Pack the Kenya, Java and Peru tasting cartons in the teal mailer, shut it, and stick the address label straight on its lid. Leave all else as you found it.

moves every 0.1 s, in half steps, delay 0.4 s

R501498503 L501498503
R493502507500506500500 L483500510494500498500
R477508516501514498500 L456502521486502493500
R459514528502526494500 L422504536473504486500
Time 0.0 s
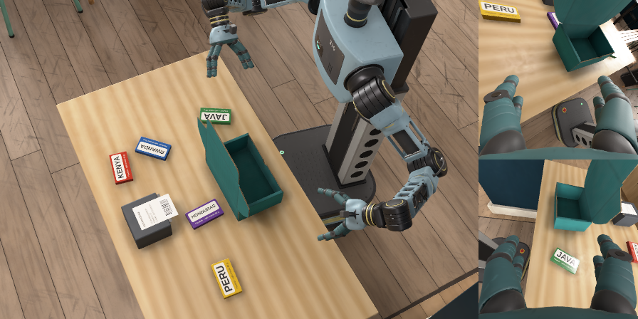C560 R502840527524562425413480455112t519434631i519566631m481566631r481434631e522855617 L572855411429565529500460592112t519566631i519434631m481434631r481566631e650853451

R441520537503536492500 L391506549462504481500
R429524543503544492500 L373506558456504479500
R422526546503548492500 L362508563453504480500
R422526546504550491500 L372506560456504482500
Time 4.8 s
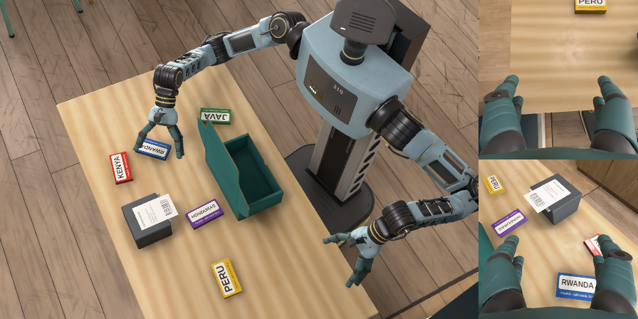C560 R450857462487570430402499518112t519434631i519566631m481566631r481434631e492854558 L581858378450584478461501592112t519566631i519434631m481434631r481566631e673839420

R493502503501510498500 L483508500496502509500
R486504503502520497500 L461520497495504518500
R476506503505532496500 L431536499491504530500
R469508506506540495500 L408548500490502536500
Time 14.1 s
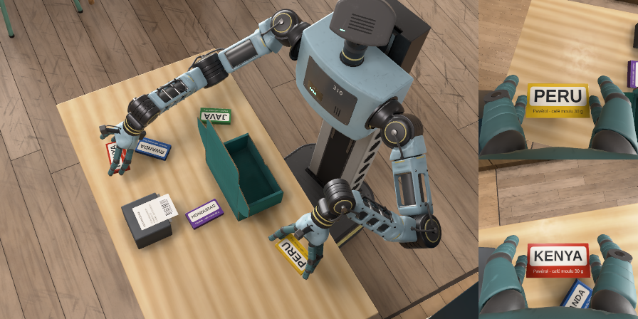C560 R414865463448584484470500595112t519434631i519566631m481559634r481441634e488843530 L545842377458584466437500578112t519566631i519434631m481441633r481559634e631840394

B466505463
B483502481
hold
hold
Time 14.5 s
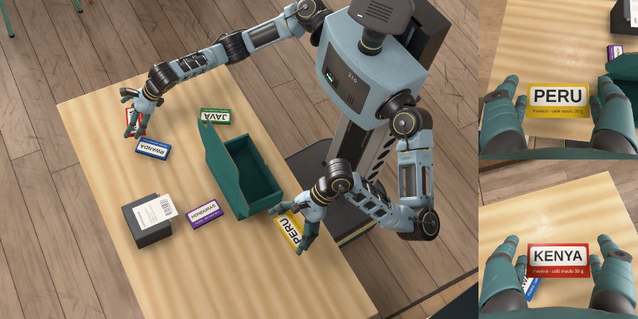C560 R426864500446584491484500599112t519434631i519566631m481559634r481441634e508844555 L544841396453583471449500586112t519566631i519434631m481441633r481559634e631840399

hold
hold
hold
hold
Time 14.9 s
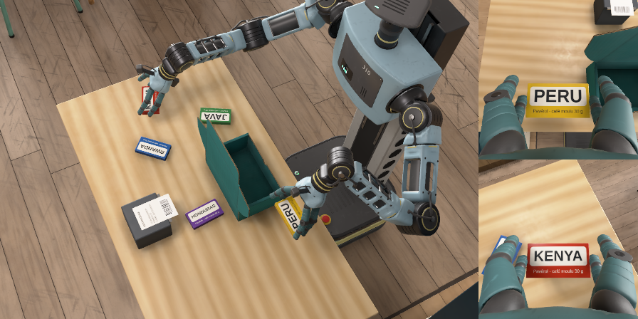C560 R434864516445584495491500600112t519434631i519566631m481559634r481441634e519843565 L544842404451584475455500589112t519566631i519434631m481441633r481559634e630840402

hold
hold
hold
hold
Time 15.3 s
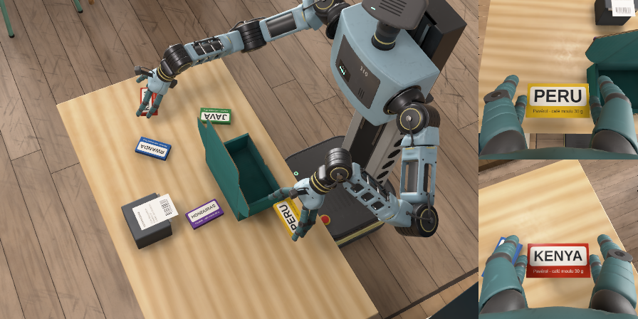C560 R433864515445584495491500600112t519434631i519566631m481559634r481441634e519843565 L543842404451584475454500589112t519566631i519434631m481441633r481559634e631840402

hold
hold
hold
R532490500500496500500
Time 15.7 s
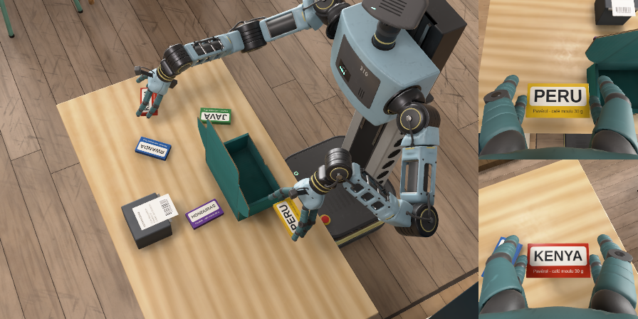C560 R433865515446584495491500600112t519434631i519566631m481559634r481441634e519843565 L543842404451584475455500589112t519566631i519434631m481441633r481559634e630840402

R564482498498492499500
R604472494497486498500
R629466489496482499500
R642464484496480499500
R650464476496478499500e526536533
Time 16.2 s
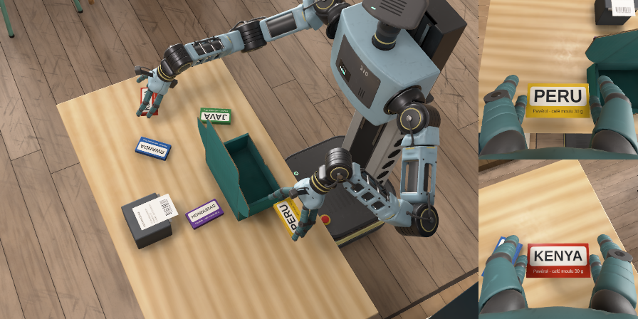C560 R434864515446584495491500600112t519434631i519566631m481559634r481441634e519844565 L543842404451584475455500589112t519566631i519434631m481441633r481559634e631840402

R651466468496478499500
R649468456496476499500
R641472436494476501500
R627478417492476504500
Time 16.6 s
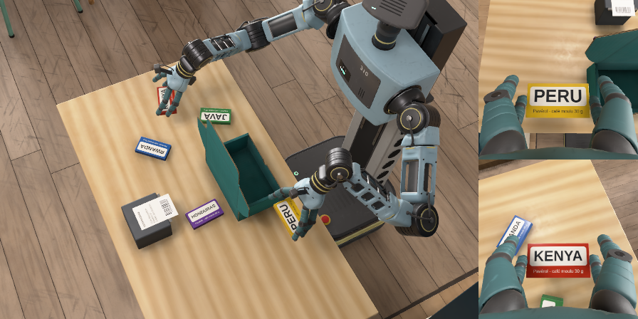C560 R448860514446583490484502599112t519434631i519566631m481559634r481441634e523851572 L543842404451584475455500589112t519566631i519434631m481441633r481559634e631840402

R608488395491478506500e511514442
R595498379491480506500e510508429
R587506370495484504500e508500414
R584510366499486502500e512494404
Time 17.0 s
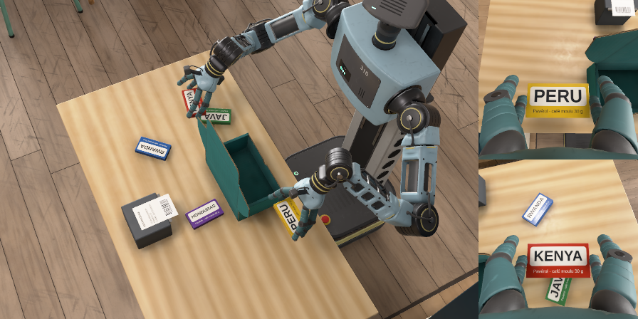C560 R473855507447582480471504595112t519434631i519566631m481559634r481441634e527856574 L543842404451584475455500589112t519566631i519434631m481441633r481559634e631840402

R588514369503488499500e516488395
R588516371507492497500e523482392
R590518375509494497500e528478388
R590518380511494495500e534474390
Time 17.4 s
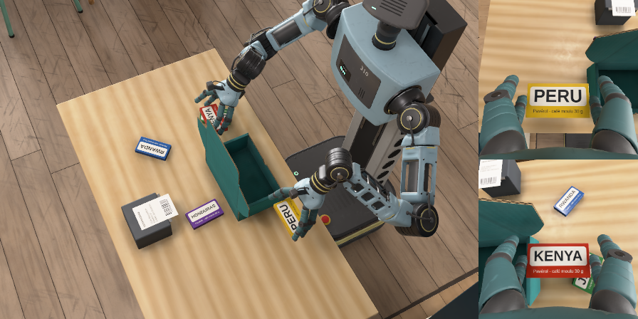C560 R488854489447580471461507592112t519434631i519566631m481559634r481441634e528857564 L543842404451584475454500589112t519566631i519434631m481441633r481559634e630840402

R581516396511496495500e537474404
R569512417508496496500e534476422
R546508447
R525504474
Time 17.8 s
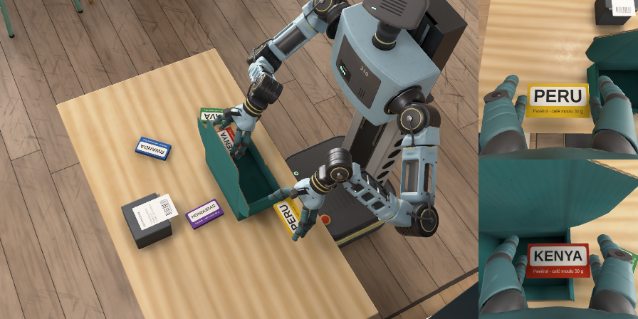C560 R501856469449581472456504590112t519434631i519566631m481559634r481441634e531855547 L543842404451584475454500589112t519566631i519434631m481441633r481559634e630840402

hold
hold
hold
hold
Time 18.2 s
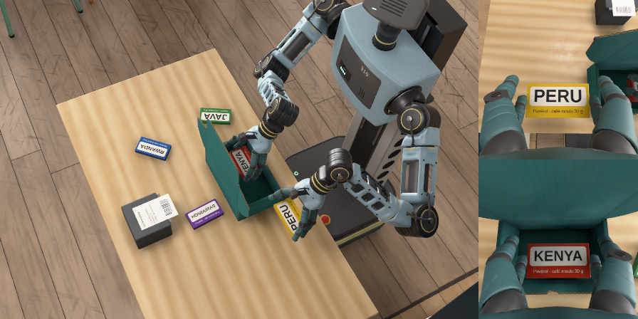C560 R513859454451584475455500589112t519434631i519566631m481559634r481441634e536851534 L543842403451584475454500589112t519566631i519434631m481441633r481559634e630840402

R492518497
R485538494
R478564493
R480582494
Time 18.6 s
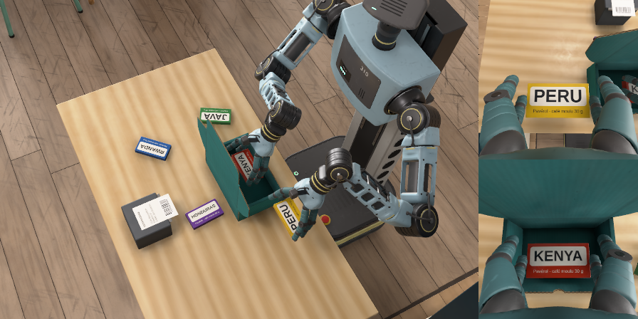C560 R514859452451584475454500589112t519434631i519566631m481559634r481441634e537851533 L543842404451584475455500589112t519566631i519434631m481441633r481559634e630840402

R487586498
R494578501
R501564503e506518516
R501548503
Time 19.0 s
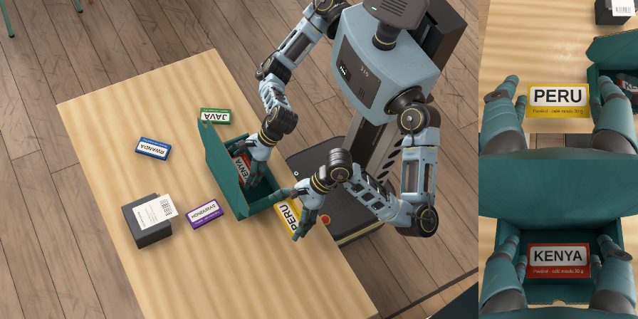C560 R511865451452584475454500589112t519434631i519566631m481559634r481441634e537852534 L543842404451584475455500589112t519566631i519434631m481441633r481559634e630840402

R501530503
hold
hold
hold
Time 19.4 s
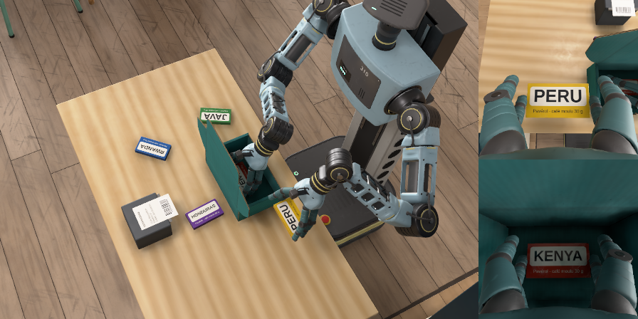C560 R510877451451584475454500589112t519434631i519566631m481559634r481441634e539857536 L543842404451584475455500589112t519566631i519434631m481441633r481559634e630840402

hold
R501498503t500502501i500497501m500503499r500497499
R501496503t500506502i500491503m500497501r500503501
Rt500509503i500486504m500491502r500510502
R501490503t500508502i500487503m500489502r500511502
R501468503t500506501i500490502r500511502
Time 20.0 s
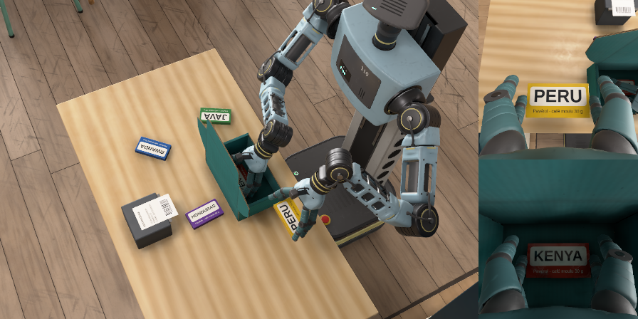C560 R510880451451584475454500589112t519434631i519566631m481559634r481440634e539858538 L543842404451584475455500589112t519566631i519434631m481441633r481559634e630840402

R502440504m500490502r500510502
R509406508500498500500t500501500
R516384516500494500500t500491497i500514496m500506497r500494497 L500498507
R513394531496482499500m500507497r500493497e473478508 L486504527
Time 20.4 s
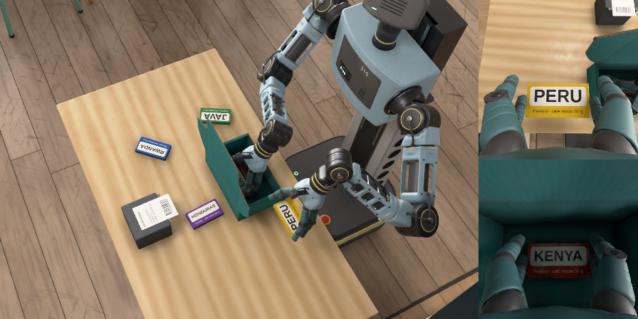C560 R510880451451584475454500589093t519443634i519553635m481559634r481441633e539857538 L543842404451584475455500589112t519566631i519434631m481441633r481559634e630840402

R503418546493468500500i500512496m500507496r500493496 L471510553503500499500
R487450561491456499500m500503499r500497499 L451520583504500501500
R475472575493450500500m500499500r500501500 L436528607
R471488592496448499500r500501501 L427532620504500501500
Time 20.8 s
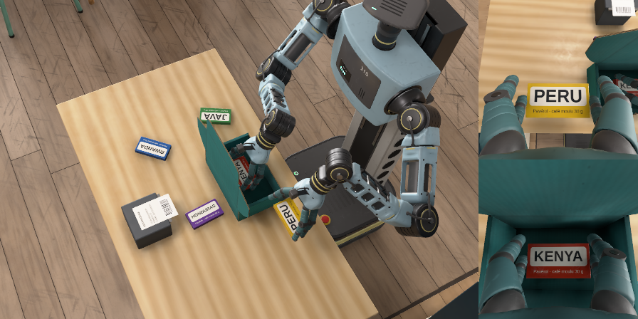C560 R511866452452584474453501588099t519441633i519555634m481561632r481440632e538854535 L543842404451584475454500589112t519566631i519434631m481441633r481559634e630840402

R470498608497448501500 L427536624504500501500
R468504624502448501500e480520635 L424540625
R465510636504448501500e485512645 L425544623502502501500
R462514644506448502500 L427546624497502501500
